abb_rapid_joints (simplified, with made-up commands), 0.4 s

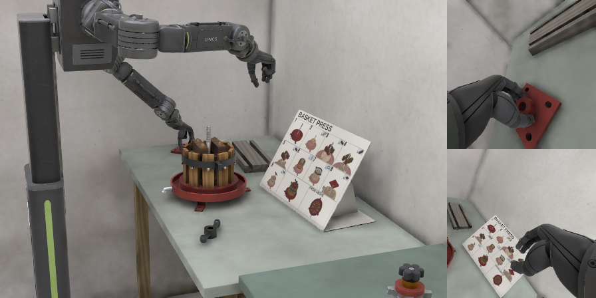R joints 53 89 -57 116 91 -34 3, 493 -331 450, 19 19 -96, 89 39 25, 23, tips 12 21 105, 20 57 105, 6 57 105, -8 34 55, -18 32 50. L joints 24 44 -61 53 10 -25 81, 478 441 23, 0 0 -100, -88 -47 0, 30, tips 13 -16 105, 20 -58 106, 5 -59 106, -9 -33 55, -18 -33 50. Torso joints 920. Base. Camera -206 -2072 847, 30 90 -31, 95 -32 1
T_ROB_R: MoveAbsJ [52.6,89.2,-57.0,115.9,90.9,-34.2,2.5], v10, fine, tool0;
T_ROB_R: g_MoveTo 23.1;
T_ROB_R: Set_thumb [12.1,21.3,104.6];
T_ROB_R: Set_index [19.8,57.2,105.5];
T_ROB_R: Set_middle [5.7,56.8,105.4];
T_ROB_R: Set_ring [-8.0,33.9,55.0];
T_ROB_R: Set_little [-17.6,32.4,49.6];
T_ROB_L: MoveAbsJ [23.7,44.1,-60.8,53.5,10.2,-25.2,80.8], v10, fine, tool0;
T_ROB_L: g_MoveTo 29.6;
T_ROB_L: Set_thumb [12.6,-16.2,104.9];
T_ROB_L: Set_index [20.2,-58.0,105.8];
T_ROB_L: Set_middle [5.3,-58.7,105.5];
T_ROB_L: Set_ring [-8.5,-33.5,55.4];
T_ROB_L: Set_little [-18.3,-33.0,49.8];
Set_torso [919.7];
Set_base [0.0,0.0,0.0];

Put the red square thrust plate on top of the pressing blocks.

T_ROB_R: MoveAbsJ [52.6,89.3,-57.1,116.0,91.1,-34.1,2.4], v10, fine, tool0;
T_ROB_R: Set_thumb [12.3,21.2,104.6];
T_ROB_R: Set_index [19.8,56.6,105.5];
T_ROB_R: Set_ring [-8.0,33.9,55.1];
T_ROB_R: Set_little [-17.4,32.4,49.6];
T_ROB_L: MoveAbsJ [23.1,46.8,-60.5,58.9,11.1,-28.1,80.9], v60, fine, tool0;
T_ROB_L: g_MoveTo 11.9;
T_ROB_L: Set_thumb [15.5,-48.5,93.7];
T_ROB_L: Set_index [17.9,-40.7,100.5];
T_ROB_L: Set_middle [5.1,-43.3,99.1];
T_ROB_L: Set_ring [-8.4,-33.7,51.3];
T_ROB_L: Set_little [-16.7,-33.0,46.4];
Set_base [-0.1,0.0,0.0];
